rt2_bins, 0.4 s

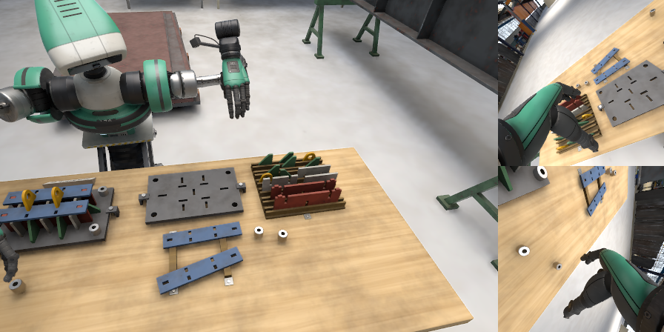R 731 -190 196, 56 -33 -76, 11 94 -32, 96, tips 15 -12 123, 23 106 124, 6 106 125, -10 40 66, -21 39 60. L 343 423 290, 0 0 -100, -100 0 0, 96, tips 15 12 123, 21 -106 124, 4 -106 125, -13 -107 122, -28 -104 102. Base. Camera 1152 256 794, -70 21 -68, 25 97 4

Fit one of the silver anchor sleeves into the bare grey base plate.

0 101 117 125 179 196 89 0 128 128 128 128 128 128 128 128 128 128 128 128 128 128 128 128 128 128 128 128 128 0 128 128 128 128 128 128 128 128 128 128 128 128 128 128 128 128 128 128
